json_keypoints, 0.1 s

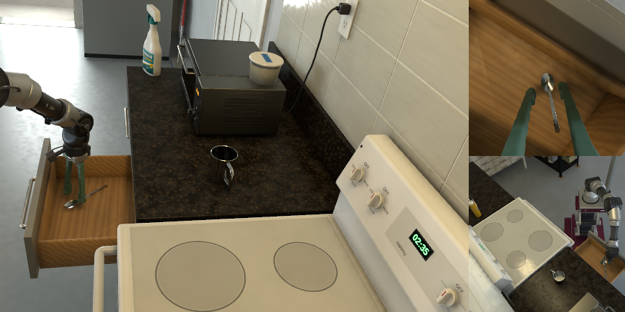R 653 106 41, -9 0 -100, 4 100 0, 50. Camera -96 -810 1011, 74 38 -56, 53 -84 14
{"arm": {"points": [663.9, 106.1, 160.4, 651.6, 71.1, 41.1, 654.6, 140.9, 40.7]}}

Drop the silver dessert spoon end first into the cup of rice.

{"arm": {"points": [661.6, 109.2, 153.0, 640.4, 74.3, 34.9, 643.3, 144.1, 34.4]}}
